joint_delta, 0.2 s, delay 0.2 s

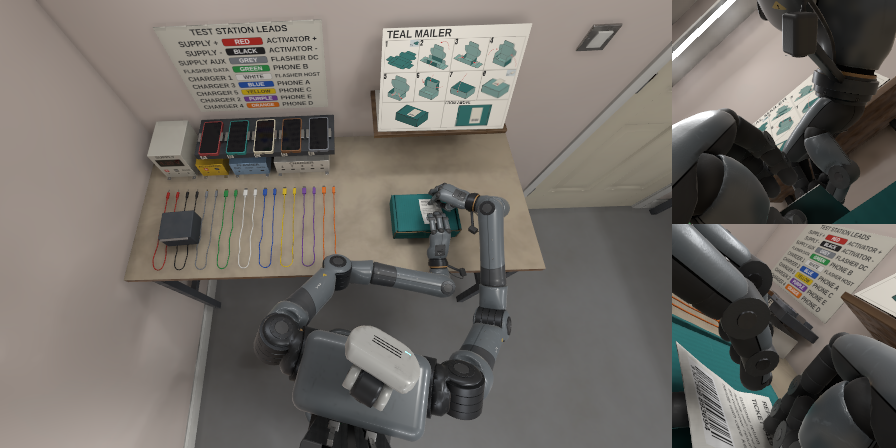R joints 39 33 -9 81 90 -72 -52, 672 -139 905, 18 44 -88, 30 83 48, 0, tips 23 44 81, 23 47 124, 6 44 75, -13 40 67. L joints 62 -3 -75 75 129 103 -92, 590 -162 925, 92 25 -30, -29 -8 -95, 23, tips 18 -30 121, 26 -70 124, 6 -70 124, -15 -70 121. Torso joints 569. Base. Camera 67 38 1940, 39 13 -91, 23 -97 -3

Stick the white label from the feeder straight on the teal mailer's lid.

R503498498492499500496500t500500499i500498499m500500500r500500501 L487521467587491559464528t497529502i500500500m500500500r500500500 B500500500
